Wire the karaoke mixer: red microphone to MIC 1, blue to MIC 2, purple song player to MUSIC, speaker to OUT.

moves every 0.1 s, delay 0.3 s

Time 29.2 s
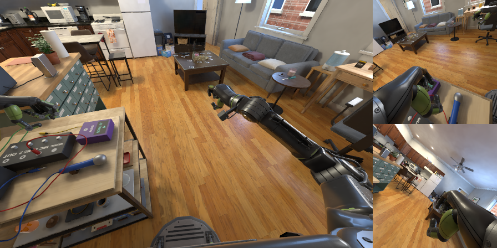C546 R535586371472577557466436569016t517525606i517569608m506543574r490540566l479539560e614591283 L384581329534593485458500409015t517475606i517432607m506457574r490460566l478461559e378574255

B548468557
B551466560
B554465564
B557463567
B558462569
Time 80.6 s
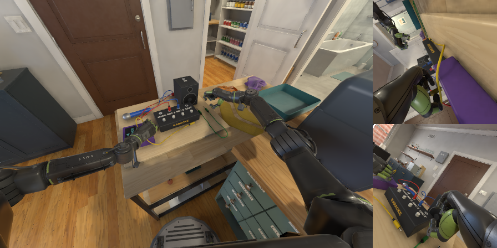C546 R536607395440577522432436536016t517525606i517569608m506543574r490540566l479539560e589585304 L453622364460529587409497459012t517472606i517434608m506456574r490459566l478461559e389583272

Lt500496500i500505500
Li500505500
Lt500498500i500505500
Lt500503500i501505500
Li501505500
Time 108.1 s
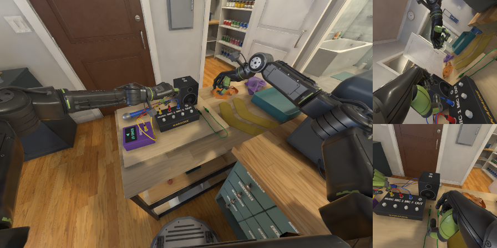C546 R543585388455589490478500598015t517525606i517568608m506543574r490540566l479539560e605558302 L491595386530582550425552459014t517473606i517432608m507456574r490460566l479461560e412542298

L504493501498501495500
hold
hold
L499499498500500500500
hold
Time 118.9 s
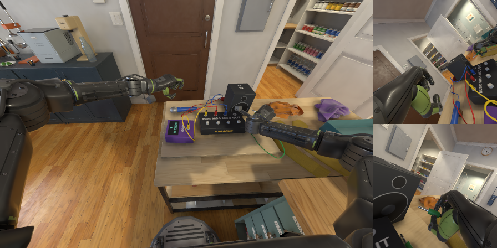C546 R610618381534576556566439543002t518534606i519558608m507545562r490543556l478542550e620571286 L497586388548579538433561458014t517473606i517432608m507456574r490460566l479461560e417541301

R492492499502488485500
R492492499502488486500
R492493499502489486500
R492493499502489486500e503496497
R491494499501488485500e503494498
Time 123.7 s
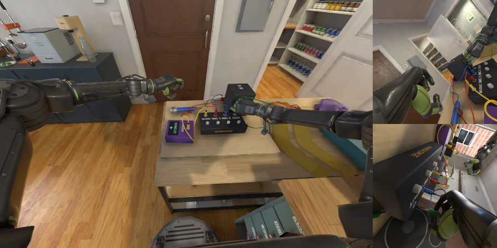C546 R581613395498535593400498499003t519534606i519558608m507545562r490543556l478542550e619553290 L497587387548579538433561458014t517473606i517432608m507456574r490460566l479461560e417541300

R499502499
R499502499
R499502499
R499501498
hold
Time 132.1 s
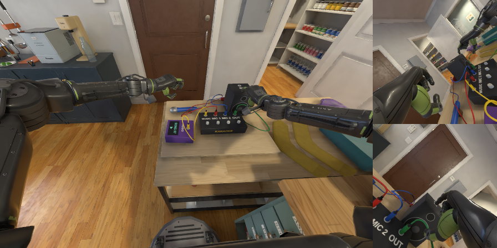C546 R585596388508579561480441578047t515504623i515589624m507544574r490540566l478539559e626547279 L497586388548579538433561458014t517473606i517432608m507456574r490460566l479461560e417541301

R507491504495513512500
R509492503495513512500
R510493503495513512500
R510493503495513512500
R510494501495513512500e495493505
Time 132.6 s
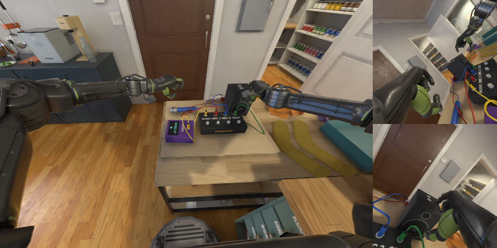C546 R589592390502586551516450585047t515504623i515589624m507544574r490540566l478539559e624544282 L497586388548579538433561458014t517473606i517432608m507456574r490460566l479461560e417541301

R512496500495513511500e495493505
R514497499495514511500
R514498499494514511500
R514500498494513511500
R515503497495514511500
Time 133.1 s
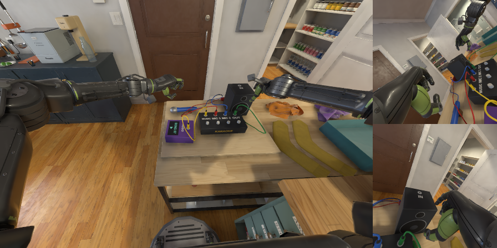C546 R595590391493590543547465581047t515504623i515589624m507544574r490540566l478539559e622541283 L497586388548579538433561458014t517473606i517432608m507456574r490460566l479461560e417541301

R517508496495514510500
R517513496494514510500
R518521496494515509500
R517531496494515508500e494507509
R513541497495512506500e492510512
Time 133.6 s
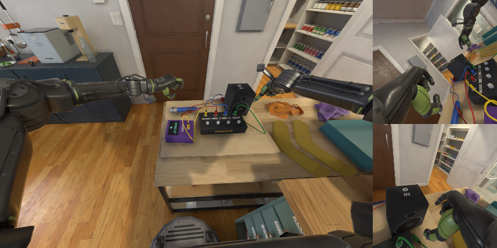C546 R604593390484592537572485568047t515504623i515589624m507544574r490540566l478539559e622541284 L497586388548579538433561458014t517473606i517432608m507456574r490460566l479461560e417541301

R508547498497507503500e492515512
R502551499498503501500e491519512
R498549500e490522513
R495539500e490518512
R494528499e491513510
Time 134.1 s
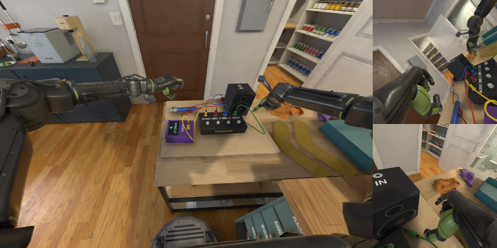C546 R611615389481593532585500552047t515504623i515589624m507544574r490540566l478539559e619546289 L497586388548579538433561458014t517473606i517432608m507456574r490460566l479461560e417541300

R496513499
R498503498
hold
hold
hold
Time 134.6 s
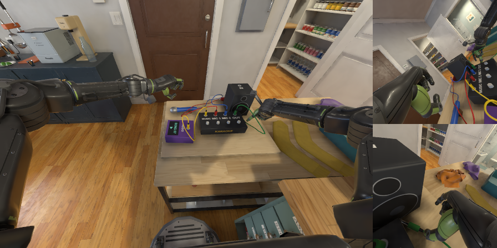C546 R609631390481593532585500552047t515504623i515589624m507544574r490540566l478539559e615554293 L497586387548579538433561458014t517473606i517432608m507456574r490460566l479461560e417541300

hold
R493500503
R487501507
R486503508
R489505506
R494508503
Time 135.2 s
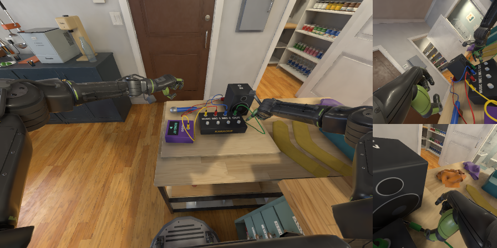C546 R608631390481593532585500552047t515504623i515589624m507544574r490540566l478539559e614554294 L497586387548579538433561458014t517473606i517432608m507456574r490460566l479461560e417541301

R497508501
R499507500
R499505499
hold
R500499499
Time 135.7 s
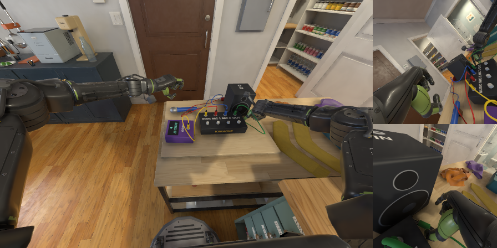C546 R604635394481593532585500552047t515504623i515589624m507544574r490540566l478539559e610557298 L497586387548579538433561458014t517473606i517432608m507456574r490460566l479461560e417541300

R504499498
R508499498
R513498498
R515498497
R516498497
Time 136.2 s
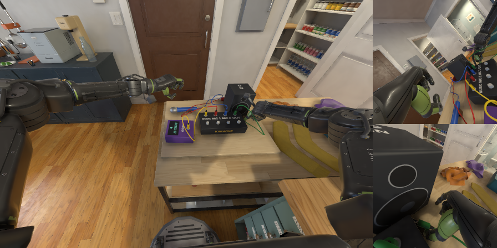C546 R605637393481593532585500552047t515504623i515589624m507544574r490540566l478539559e610558298 L497586387548579538433561458014t517473606i517432608m507456574r490460566l479461560e417541300

R514498498e501499499
R507498498
hold
R499498499
hold
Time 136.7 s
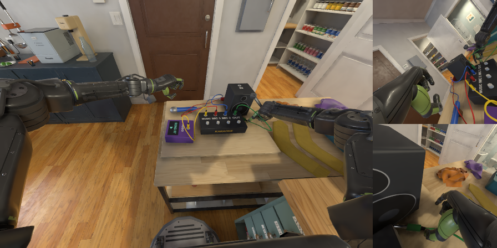C546 R613637393481593532585500552047t515504623i515589624m507544574r490540566l478539559e612558296 L497586387548579538433561458014t517473606i517432608m507456574r490460566l479461560e417540300

hold
hold
hold
R497498498500499500500t500502498i500497495
R495499498500497500500t501508491i501488483
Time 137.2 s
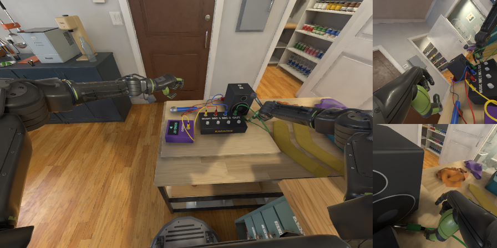C546 R613637393481593532585500552047t515504623i515589624m507544574r490540566l478539559e612558296 L497586387548579538433561458014t517473606i517432608m507456574r490460566l479461560e417540300

R494499498501495500500t501511484
R493500498500495500500t501510485i502491489
R493501498500495500500t500510491i501491497
R493502498500495500500t501509497i501495500
R494504497500495499500t500505499i500495500
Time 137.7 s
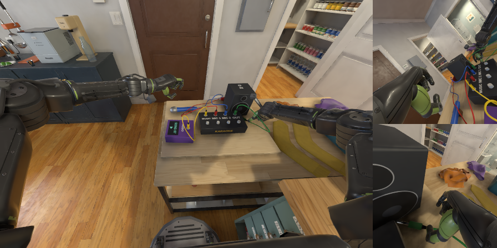C546 R611637393479593531583500556031t516514612i516577609m507544574r490540566l478539559e613558296 L497586387548579538433561458014t517473606i517432608m507456574r490460566l479461560e417540300

R493504498500495500500i500497500
R493504498500495500500
R494504498501495500500t500501500
R495503498500496500500i500498500
R495502498500497500500t501506499i501493498m500500498r500500498l501501499
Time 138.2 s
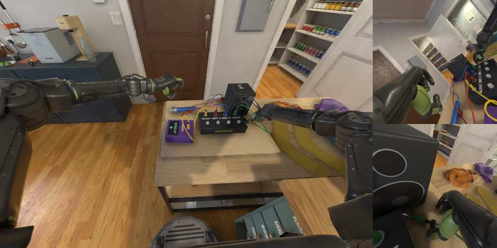C546 R608639392476593528577500564018t516523606i517569608m507544574r490540566l478539559e613559295 L497586387548579538433561458014t517473606i517432608m507456574r490460566l479461560e417540300

R494500499500497500500t501511497i502488495m500500497r500500497l501501497
R495499498500497500500t501501501i500502501m500500501r500500501l500500501
R496498499500497500500i499506502r500500502
Rt500494503r500500502l500500502
R498499499t499495502
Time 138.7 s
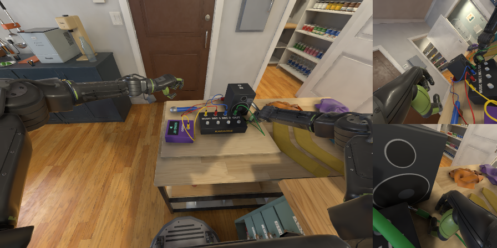C546 R605641392474593527572500569006t517531604i519560605m507544572r490540564l479540557e613560295 L497586387548579538433561458014t517473606i517432608m507456574r490460566l479461560e417540300

Rt500498500
Rt500500499
hold
R499498498
hold
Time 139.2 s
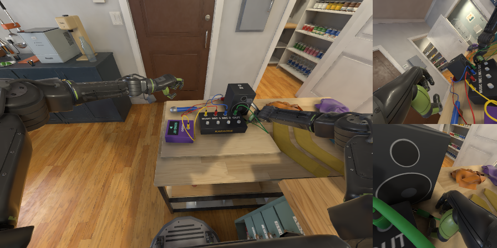C546 R605641392474593526571500571016t517525607i517568608m507544575r490540566l479539559e613560295 L497586387548579538433561458014t517473606i517432608m507456574r490460566l479461560e417540300

Rt500505500i500495500
R497499498
R494499497
R493499497t500502500i500495500
R494499498i500495500
R495499498t500502500
R497499499t500503500i500495500
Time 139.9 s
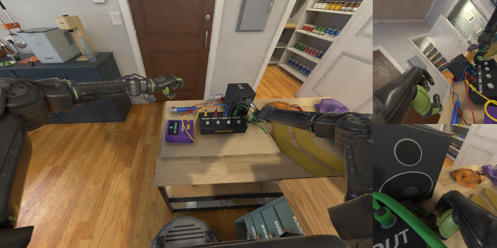C546 R604641391474593526571500571008t517530606i518563608m507544575r490540566l479539559e613560295 L497586387548579538433561458014t517473606i517432608m507456574r490460566l479461560e417540300

Rt500504500i500495500
Rt500504500i500495500
Rt500503500i501495500
Rt500499500i500499500
Rt501506496i502493495m500500498r500500498l500500499
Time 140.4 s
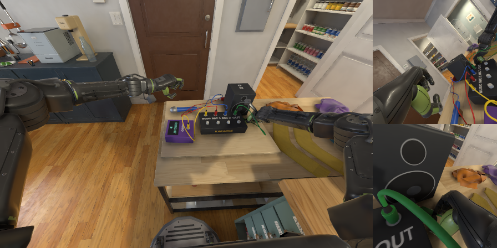C546 R602642391474593526571500571001t517534606i519556608m507544575r490540566l479539559e613560295 L497586387548579538433561458014t517473606i517432608m507456574r490460566l479461560e417540300

R499499498t502514491i503486490m500500497r500500497l500500497
R501498496t503520487i504482486m500500497l501500497
R504497494t503520488i504482487m500500497r500500497
R508496491m500500497r500500497l501501498
R511497488m500500497l501501498e508496492
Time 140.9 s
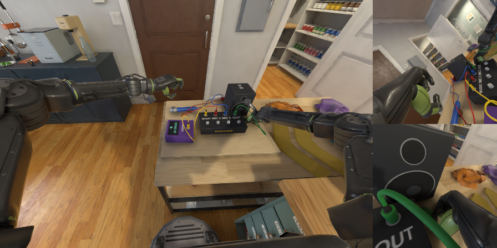C546 R602642391474593526571500571000t518536605i520552607m507544572r490540564l478539558e613560295 L497586387548579538433561458014t517473606i517432608m507456574r490460566l479461560e417540300

R514498487i504482487m500500497r500500497l500500498e509496490
R515498488t502520488m500500497l500500498e509498490
R513499489m500500497r500501497l500500498
R510499492
R505498495t503520487i504481486m500500497r500501498l500501498
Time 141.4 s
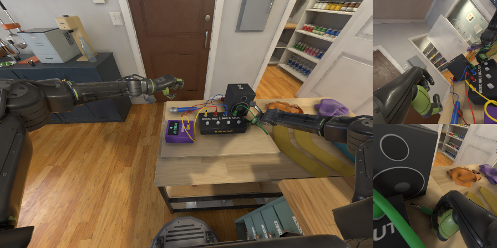C546 R608642386474593526571500570000t518537605i519552607m507544568r490540560l479540554e617559291 L497587387548579538433561458014t517473606i517432608m507456574r490460566l479461560e417541300

R501499497
Rm500501498r500501498
hold
hold
Rt504521487m500501499r499501499l500501499
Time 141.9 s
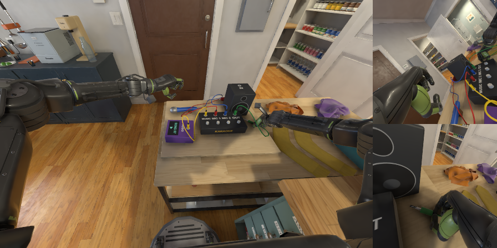C546 R612642383474593526571500571000t517537606i519552607m507544564r490541557l478541552e620559288 L497586388548579538433561458014t517473606i517432608m507456574r490460566l479461560e417541301

Rt504520487l500501500
Rt503514492i503489492m500499502r500500501l500499501
Rt501501499i499504498m500498507r500498506l500499503
Rt500493499i498515500l501498507
Rt500488501i498516500r500499504l501499504
Rt500488502i498514501m499500502r500500502
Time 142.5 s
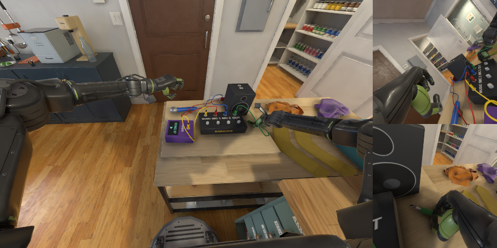C546 R612642383474593526571500571000t517537606i519552607m507544564r490542557l478541552e620559288 L497586387548579538433561458014t517473606i517432608m507456574r490460566l479461560e417541300

Rt500494501i499505501m499500505r500500502l500500502
Rr500500502
Ri500498500r500500502
Rr500500502l500500501
Rr500500502
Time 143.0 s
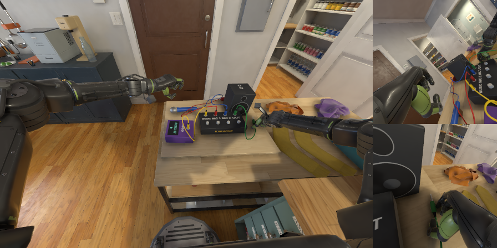C546 R612642384474593526571500571016t517525607i517570608m506543572r490540563l478540557e620559288 L497586387548579538433561458014t517473606i517432608m507456574r490460566l479461560e417541300

R499498499501498500500
R498498500501497500500l501499501
R495499502500497500500
R491499504500497500500
R490499504500497500500
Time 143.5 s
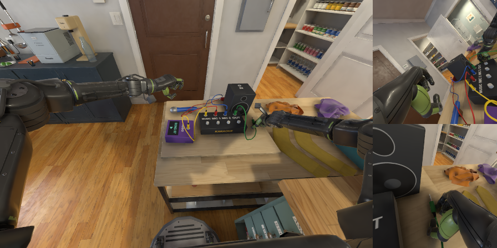C546 R612641384473593526570500572015t517526606i517568608m506543574r490540566l478540559e620559288 L497586387548579538433561458014t517473606i517432608m507456574r490460566l479461560e417541300

R491499503
R494500502500499500500
R497500500
R499500499
hold
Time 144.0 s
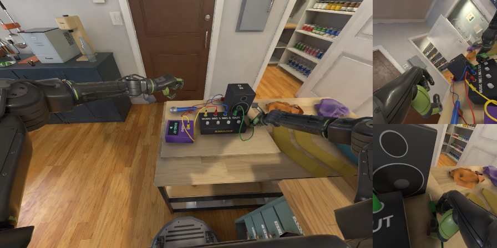C546 R608642386472593525566500575015t517526606i517568608m506543574r490540566l479539560e618559290 L497586387548579538433561458014t517473606i517432608m507456574r490460566l479461560e417541300

hold
hold
Rt500500501
hold
hold
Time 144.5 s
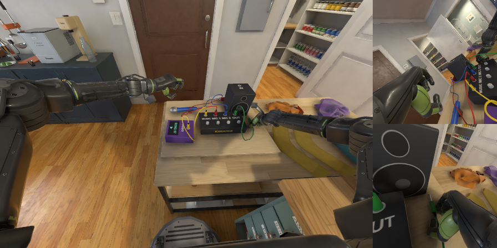C546 R608642386472593525566500575015t517526606i517568607m506543574r490540566l479539560e618559290 L497586388548579538433561458014t517473606i517432608m507456574r490460566l479461560e417541301

R499497499500504499500
R499496500500508499500
R498496501500513500500
R498496501501517500500
R498497501501518500500
